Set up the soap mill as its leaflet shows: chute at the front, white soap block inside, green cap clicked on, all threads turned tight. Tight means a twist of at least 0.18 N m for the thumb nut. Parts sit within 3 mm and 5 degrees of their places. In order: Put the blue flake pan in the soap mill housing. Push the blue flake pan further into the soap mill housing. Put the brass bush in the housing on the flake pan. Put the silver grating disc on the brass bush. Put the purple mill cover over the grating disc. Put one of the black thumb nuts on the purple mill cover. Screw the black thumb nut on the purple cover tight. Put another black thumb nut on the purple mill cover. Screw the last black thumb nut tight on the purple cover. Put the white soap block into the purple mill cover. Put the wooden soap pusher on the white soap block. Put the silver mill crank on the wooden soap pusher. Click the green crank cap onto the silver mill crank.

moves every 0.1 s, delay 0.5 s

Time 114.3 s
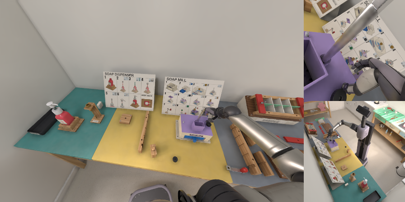C546 R590640348500600500487500599043t514515604i520570605m505571605r492534555e606585251 E488546

R483500494500500500500t504495501
R481499500t506498500
R483499507t508500500
R487499513t508503500
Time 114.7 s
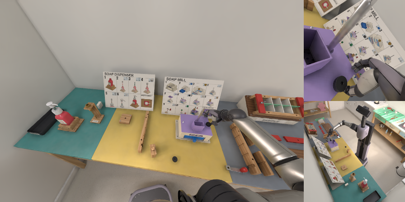C546 R592640342500600500487500599048t508510604i520570605m505571605r492534555e605590245 E488546

R493499517t507506500
R499499518t504509500
R506499516t501510500
R512499513t498509500
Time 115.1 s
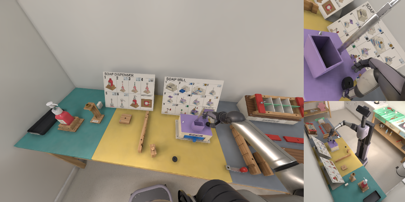C546 R587640341500600500487500599056t508502604i520570605m505571605r492534555e605590246 E488546

R516499507t495508500
R518500500
R516500493t492500500
R512500487t492497500
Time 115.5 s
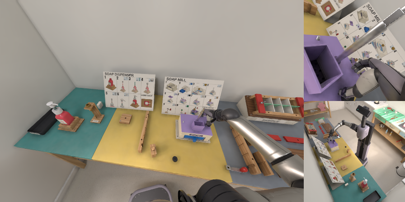C546 R585640345500600500487500599055t518503604i520570605m505571605r492534555e606586251 E488546

R506500483t493494501
R499500482t495491501
R492500484t499489501
R487500488t502490500
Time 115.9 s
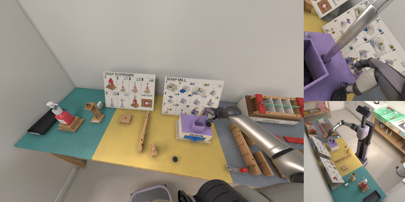C546 R590640347500600500487500599042t517516604i520570605m505571605r492534555e606586251 E488546

R483500494t504492500
R481499500t507495500
R483499507t508498500
R487499513t509502501
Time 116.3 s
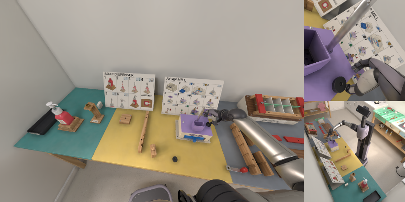C546 R592640342500600500487500599044t507513604i520570605m505571605r492534555e605589245 E488546

R494499516t506505500
R500499518t503507500
R506500515t500507500
R512499512t497508500
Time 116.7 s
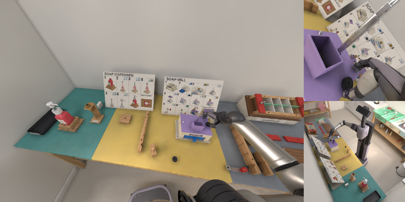C546 R587640341500600500487500599057t508501604i520570605m505571605r492534555e605589246 E488546

R516499507t495509501
R518500501t493508501
R517500494t489507501
R516500489t485506501e499514485
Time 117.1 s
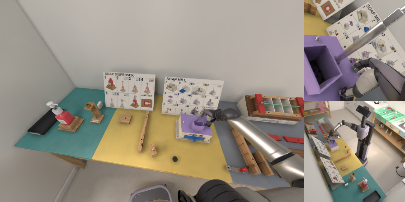C546 R586640346500600500487500599056t519502604i520570605m505571605r492534555e606585251 E488546

R511500485t480503501
R507501483t475498501
R499504482t476490501
R495503484t475482501
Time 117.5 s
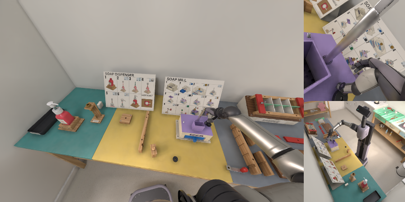C546 R590640347500600500488500599050t530508604i520570605m505571605r492534555e607585251 E488546

R497503487t475476501
Rt472470499
Rt473465498
Rt473461496
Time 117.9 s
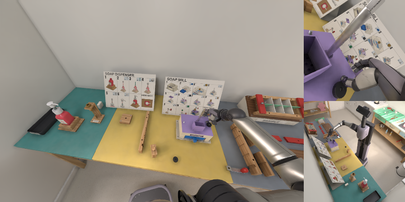C546 R591639343500600501488499599031t527527602i520570605m505571605r492534556e606590245 E488546

Rt475457494
Rt474453492
R507504496
R500504509t476454491
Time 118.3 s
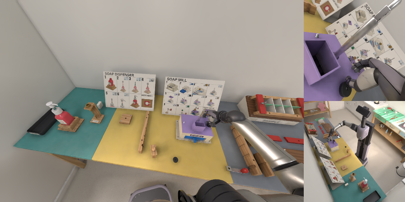C546 R589639341500600501488499599027t516531601i520570605m505571605r492534556e606590243 E488546

R496504518
R497505516t480461490
R500501509499498500500t484472491
R503494500499492500500t487480492
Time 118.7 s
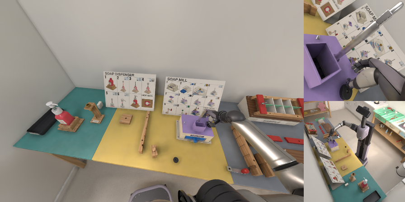C546 R588639341500600502487498599030t513528604i520570605m505571605r492534556e607590243 E488546

R505489494500487499500t500494498i500494500m500495500
R507488488500484499500t504505499
R506493483499483499500t507507500m500495500
R505496482500482500500t506508500
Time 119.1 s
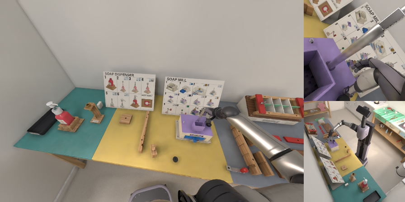C546 R585639348500600500488500599054t507504605i520570605m505571605r492534556e606584253 E488546

R505498483500483500500t503499500m500499500
R505500482499483500500t502503501i499497500m500496500r500500499
R506501482499483500500t501505500i499500500m500499500r500501500
R506502482499483500500i500498500m500498500r500500499
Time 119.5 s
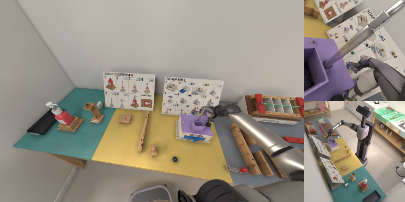C546 R586637347500600500474500596050t508504604i520566605m505567605r492534556e605586252 E488546

R505505485500484500500t500502500i500501500m500502500r500500501
R503510490500484499500t500502500e499505500
R501512495500486499500e499503505
Ri500501500
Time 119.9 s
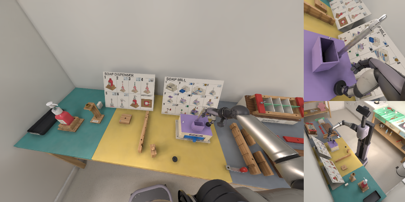C546 R588636341500600500454501589042t513508605i520563605m505564605r492534555e605589247 E488546

R499504500500496500500
hold
hold
hold
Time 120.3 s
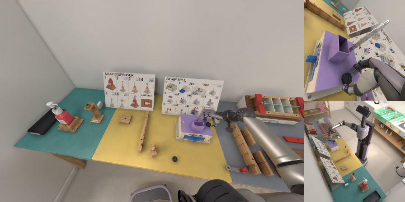C546 R590639336501600500437501578039t513513604i520564605m505565605r492534556e605591247 E488546

R498498500t500505500i500496500m500495500
hold
R498498500i500496500m500495500
R499499500499501500500t500504500i500496500m500495500
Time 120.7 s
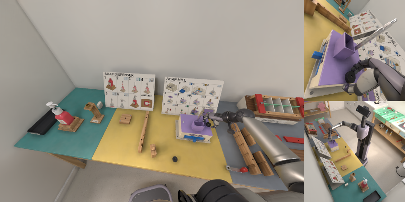C546 R590641336501600500433501574038t513514604i520564605m505565605r492534556e605591247 E488546

R499499500t499504500i500496500m500495500
R499499500500501500500i500496500m500495500
Rt500499500i500496500m500495500
R499499499500502500500t500499500i500496500m500500499
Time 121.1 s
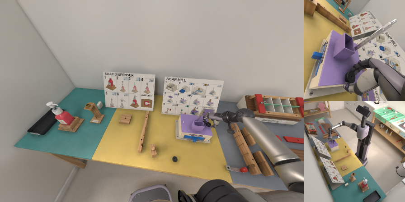C546 R590640336501600500433501574030t513518604i520561605m505560605r492534556e605591247 E488546

R499499499500508500500t501514497i499495499m500494498r500500499
R499500499500514500500t503528490i499488496m499488494r500500497
R499499499500519500500t504537483i498483493m499482492
R499499500500521500500i498483493
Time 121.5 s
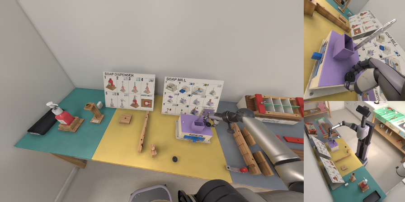C546 R590640336501600499434501575024t513520605i520557605m505556606r492534556e605591247 E488546

R498499500500521500500t506535484i497482493m500482492r500500498
R499499501500521500500r500500498
R499499501500521500500t509534483r500500498
R499499500500521499500
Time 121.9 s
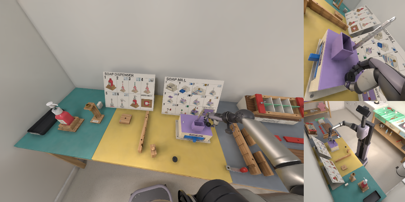C546 R590640336501600499445501583020t511523604i520555605m505555605r492534554e604592245 E488546

R499499500500521499500t512535483m497481491r500500498e499504495
R499499500500521500500
R499499501500522500500
R500499501500522500500t514535483m501482491r500501498
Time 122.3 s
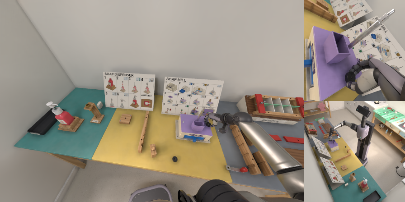C546 R590640336500600499468501595018t507523604i521554605m507555605r492534551e604592242 E488546

R500498501500522500500
R500498500500521500500
R499499500500517500500t515535482r500501499
R499499500500512500500
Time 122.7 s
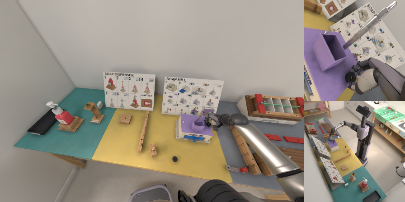C546 R590640336500600499493501600018t507524604i521554605m502554605r492534550e604593240 E488546

R499499500500509500500t516535482i496483493r500501499
R499498500500508500500
R499499500500508500500
R499499500500508500500t517535482
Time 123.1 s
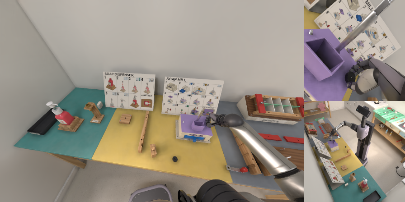C546 R590640336500600499517501599018t507524604i521553605m505554605r492535548e604593240 E488546

R499499500500498500500
Rt518536481
hold
hold
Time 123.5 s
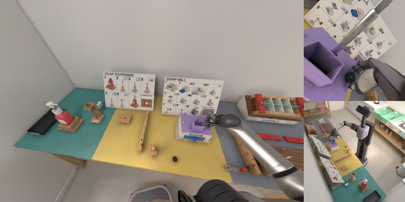C546 R590640336500600499526501596018t507524604i520554605m505554605r492536547e604593241 E488546

hold
Rt510520494i498491497m500491496
Rt499500500i500499500m500499500
Rt500498500i500501500m500501500
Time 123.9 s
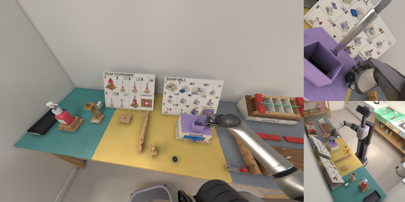C546 R590640336500600499524501597018t508523604i520554605m505554605r492536547e604593241 E488546

Rt501498500i500503500m500502500
Rt502497500i500504500m500504500
Rt503492500i500509500m500508500r500499502
Rt504490500i500509500m500510500r500499504
Rt504493500i500506500m500507500r500499504
Rt503498500r500499505
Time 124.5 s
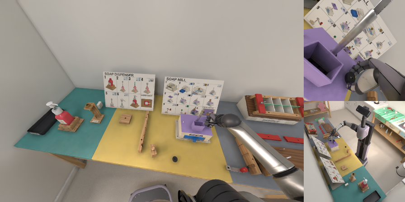C546 R590640336499600499524501597023t507520604i520556605m505556605r492536547e604593241 E488546

Rr500499504
Rr500499504
hold
Rm501500500
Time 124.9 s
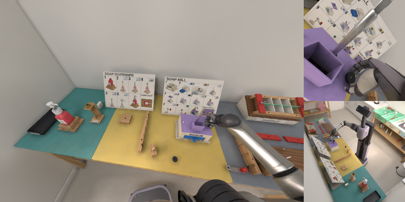C546 R590640336499600499525501597041t511512604i520565605m505565605r492535550e604593241 E488546

hold
hold
R499486500
R499473500500499500500t500499500i500502500m500501500
R499464498500492500500
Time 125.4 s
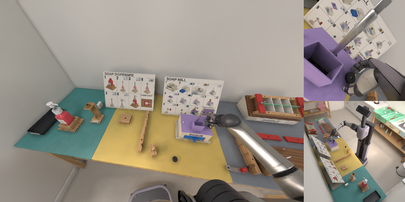C546 R590640336500600499525501597041t512513604i520565605m505566605r492534555e604593241 E488546

R499464497500485500500
R500465494500480500500
R500467492500478500500
R500468489500477500500
R498470486500476500500
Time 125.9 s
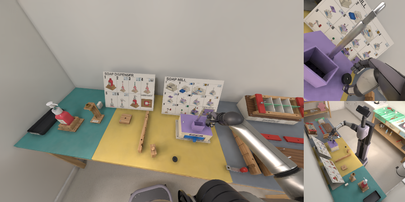C546 R590633336499600499522501598042t512512604i520566605m506567605r492534555e604592241 E488546

R495474481500476500500
R491480478500476500500e497509492
R484490477500477499500e496510492
R478499478500477500500
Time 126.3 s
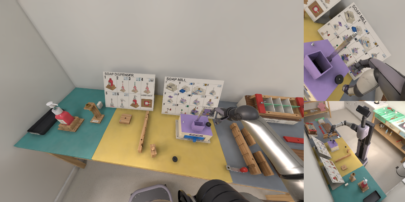C546 R590621333500600499497501600043t512512604i520567605m506567605r492534555e604593239 E488546

R475505480500477500500
R473508481500476500500
R473510482499476500500
R473510482499477500500
